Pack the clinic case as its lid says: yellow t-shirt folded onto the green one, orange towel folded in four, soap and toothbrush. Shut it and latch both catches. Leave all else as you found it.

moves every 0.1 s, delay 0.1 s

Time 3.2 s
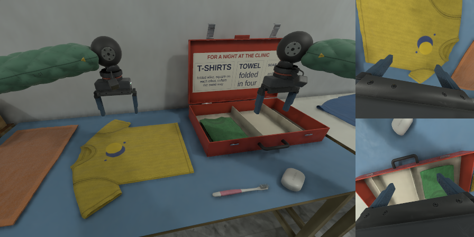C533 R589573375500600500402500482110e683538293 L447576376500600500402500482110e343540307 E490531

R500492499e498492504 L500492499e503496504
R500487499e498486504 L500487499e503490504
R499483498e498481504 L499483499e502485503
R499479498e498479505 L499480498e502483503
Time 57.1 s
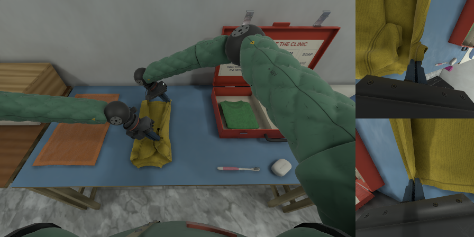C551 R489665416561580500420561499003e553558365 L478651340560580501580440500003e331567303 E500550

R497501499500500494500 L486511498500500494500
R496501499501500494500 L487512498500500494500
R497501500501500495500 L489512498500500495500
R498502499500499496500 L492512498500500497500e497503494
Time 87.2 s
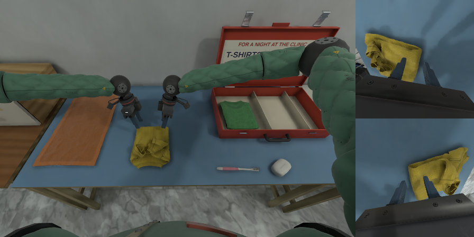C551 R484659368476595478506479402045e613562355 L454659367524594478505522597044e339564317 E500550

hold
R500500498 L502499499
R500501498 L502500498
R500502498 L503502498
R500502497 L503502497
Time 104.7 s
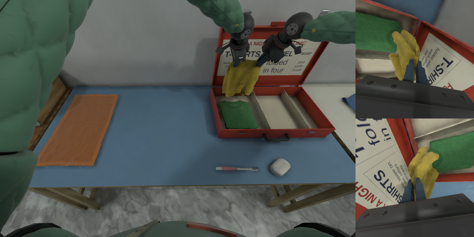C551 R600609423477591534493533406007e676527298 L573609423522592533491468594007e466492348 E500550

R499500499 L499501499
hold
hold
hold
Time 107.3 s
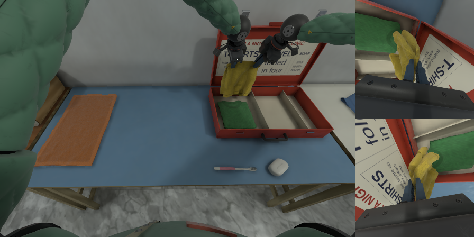C551 R597610423477591534493533406007e674527300 L570610423522592533491468594007e464492348 E500550

R489498499 L489498499 B500491500
R489498499e492498512 L489498499 B500490500
R488498499 L488498499 B500489500
R487498498 L487498499 B500488500
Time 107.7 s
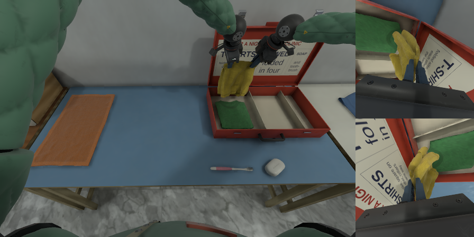C551 R592610423477591534493533406007e673525302 L565610423522592533491468594007e461490348 E500550

R486498498 L486498499 B500488500
R486498499 L485498498 B500487500
R485498499 L484498498 B500486500
R484498498 L484498499 B500485500
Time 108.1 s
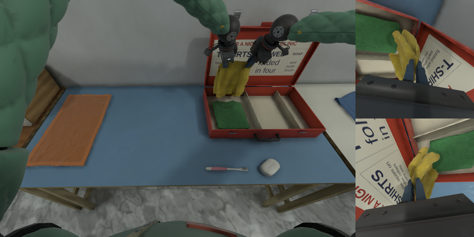C551 R587610423477591534493533406007e671525305 L559610423522591534491468594007e456488348 E500550

R483498499 L484498499 B500485500
R484498499 L483499499 B500485500
R483498499e489498514 L482498499 B500484499
R482498498e488498515 L482498498 B500483499
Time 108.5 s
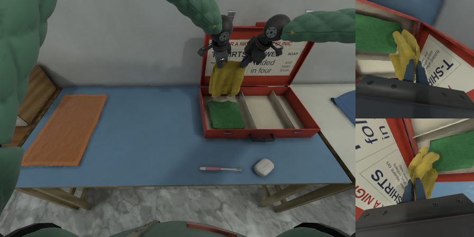C551 R580610423477591534493533406007e668523308 L552610423522592533491468594007e451486347 E500550

R482497498e488498515 L482498498 B500483500
R482498498 L482498499 B500483500
R482498499 L482498499 B500483500
R481498499 L481498499 B500483500
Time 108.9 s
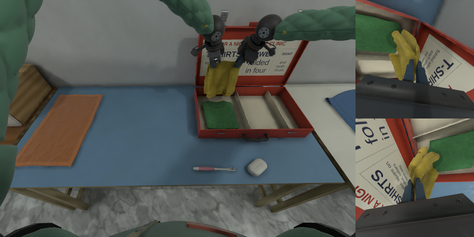C551 R572610423477591534493533406007e664521312 L545610423522592534491468594007e445485347 E500550

R483498499 L482498499 B500484500
R482498499 L482498498 B500484500
R482498499 L482498498 B500483500
R483498499 L482498499 B500483500
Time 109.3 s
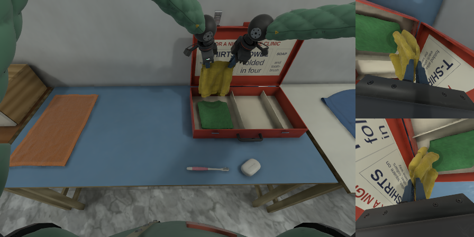C551 R565610423477591534493533406007e661520316 L538610423522592534491468594007e440483346 E500550

R484498498e487500514 L483498499 B500484500
R483498498e487499514 L483498499 B500485500
R484498499e488501513 L484498499 B500486500
R484498499e488502513 L484498499 B500486500
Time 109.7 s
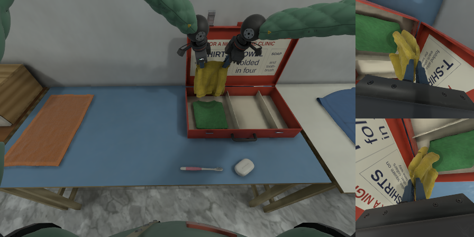C551 R558610422477591534493533406007e657518320 L531610423522592534491468594007e435482345 E500550

R486498499e489502512 L485499498 B500486500
R487498499 L487498498 B500487500
R488498498 L488499499 B500488500
R487498498 L487499499 B500489500
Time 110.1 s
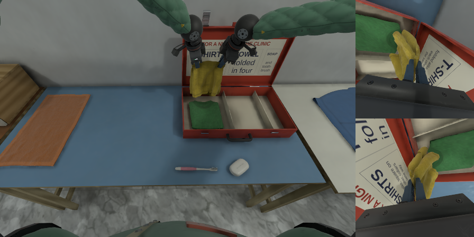C551 R552610422477591534493533406007e654517323 L525610423522592534491468594007e431481344 E500550

R489498499 L488498499 B500490500
R490498499 L489498498 B500491500
R491498499 L491498498 B500492500
R492499498 L492498499 B500493500
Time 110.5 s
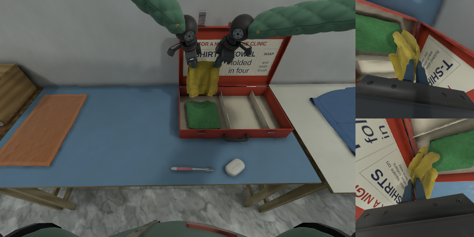C551 R548609422477591534493533406007e651517325 L521610422522592533491468594007e427481343 E500550

R493498498 L493498499 B500494500
R494498499 L494498499 B500495500
R495498499 L495498499 B500496500
L496498499 B500497500
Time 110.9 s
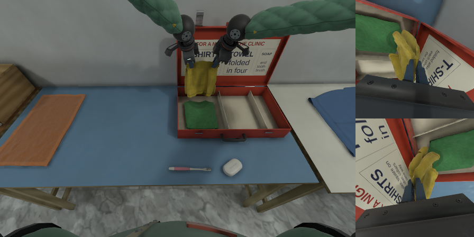C551 R546610422477591534493533406007e650517326 L519610423522592533491468594007e425481343 E500550

R498498499
hold
L498499498
hold
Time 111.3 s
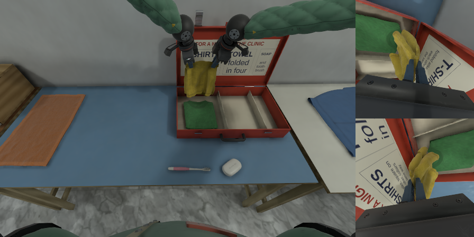C551 R546610422477591534493533406007e650517326 L519610422522592533491468594007e425481343 E500550

L499498499
hold
hold
hold
hold
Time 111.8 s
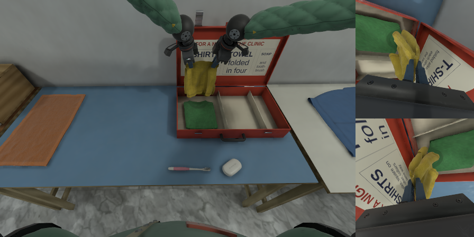C551 R546610422477591534493533406007e650517326 L519610423522592533491468594007e425481343 E500550

hold
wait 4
Le492519510
L499499498e481529514
Le476535516
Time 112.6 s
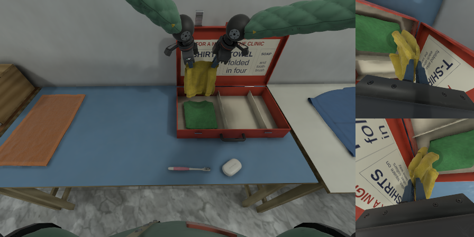C551 R546609422477591534493533406007e650517327 L519610422522592533491468594007e421484345 E500550

Le476536515
Le477538515
Le479539514
Le481539513
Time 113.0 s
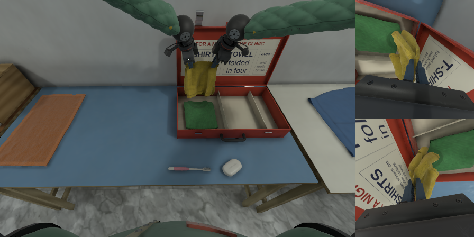C551 R546610422477591534493533406007e650517326 L519610422522592533491468594007e410496348 E500550

Le482541512
Le483541511
Le484542510
Le486541509
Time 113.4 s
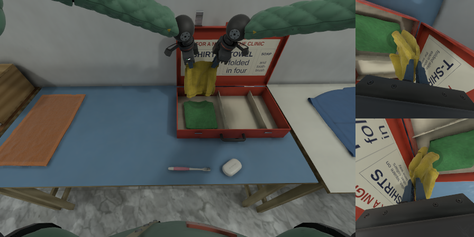C551 R546610422477591534493533406007e650517326 L519610422522592533491468594007e401511351 E500550

Le490542509
Le490544508
Le492543507
Le495540506
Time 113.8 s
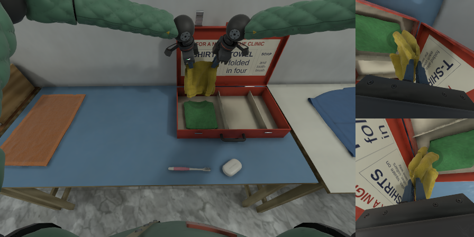C551 R546610422477591534493533406007e650517326 L519610422522592533491468594007e394526353 E500550

Le495542505
Le496542504
Le499543504
Le500543503
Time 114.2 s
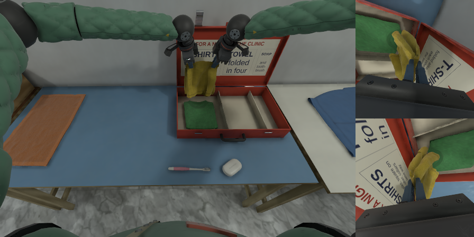C551 R546609422477591534493533406007e650517326 L519610422522592533491468594007e391542354 E500550

Le502543503
Le502541501
L499498499e505541501
Le506541500
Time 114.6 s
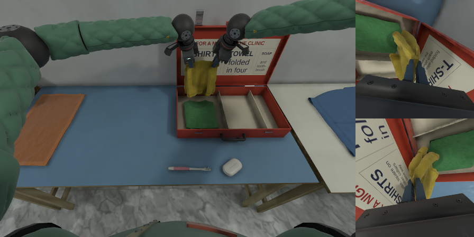C551 R546609422477591534493533406007e650516326 L519609422522592533491468594007e390558354 E500550

Le508543499
Le508541498
Le511539498
Le514539498
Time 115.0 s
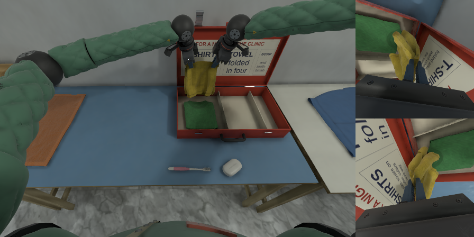C551 R546610422477591534493533406007e650517326 L519610422522592533491468594007e391571353 E500550

Le515539497
Le515538496
Le516537495
Le518538494
